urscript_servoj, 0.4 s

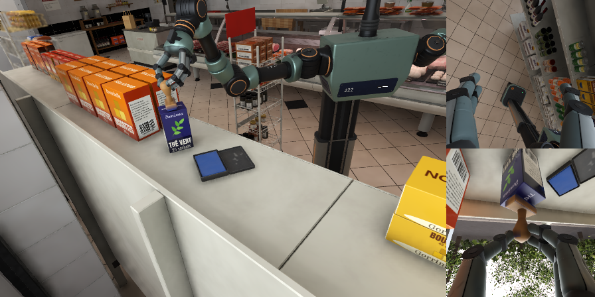R joints 70 72 75 46 -104 -92, 462 -732 470, 66 -35 -67, 47 88 0, 20, tips 0 -18 144, 12 19 146, -12 18 146. L joints 46 115 94 -55 109 -56, 309 504 500, 41 -14 -90, 36 -88 30, 126, tips 0 75 145, 12 -74 147, -12 -74 147. Torso joints 887. Camera 1176 -560 697, -84 -5 -54, 1 99 -10
servoj([1.2271, 1.2560, 1.3017, 0.7958, -1.8072, -1.6024]) # right
rq_move(215) # right
set_thumb([0.000, -0.018, 0.144]) # right
set_index([0.012, 0.019, 0.146]) # right
set_middle([-0.012, 0.018, 0.146]) # right
servoj([0.8052, 2.0002, 1.6353, -0.9666, 1.9080, -0.9847]) # left
rq_move(0) # left
set_thumb([0.000, 0.075, 0.145]) # left
set_index([0.012, -0.074, 0.147]) # left
set_middle([-0.012, -0.074, 0.147]) # left
set_torso([0.887])

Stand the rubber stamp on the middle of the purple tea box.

servoj([1.2242, 1.2572, 1.3014, 0.7979, -1.8048, -1.6012]) # right
rq_move(208) # right
set_thumb([0.000, -0.021, 0.145]) # right
set_index([0.012, 0.021, 0.146]) # right
set_middle([-0.012, 0.020, 0.146]) # right
servoj([0.8030, 2.0012, 1.6353, -0.9656, 1.9060, -0.9852]) # left
